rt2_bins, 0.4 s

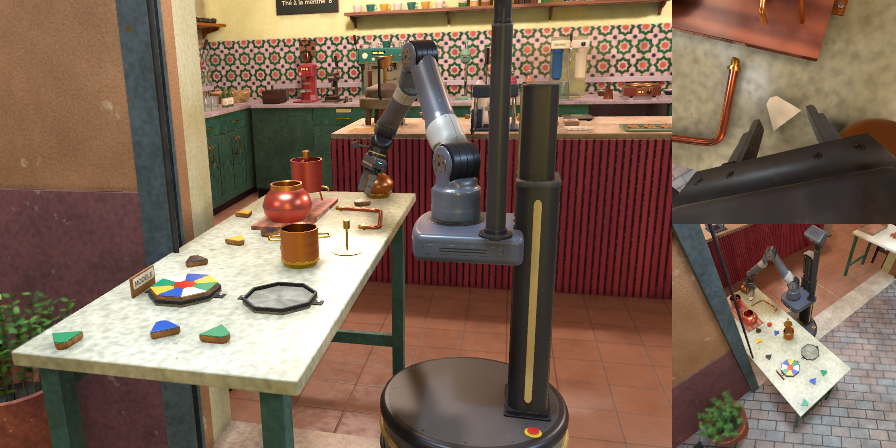R 408 -307 857, 32 19 -93, 51 -86 1, 64. Base. Camera -99 1847 1337, 27 -93 -26, -96 -27 -3

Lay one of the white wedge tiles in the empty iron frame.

0 132 130 112 128 128 127 107 128 128 128
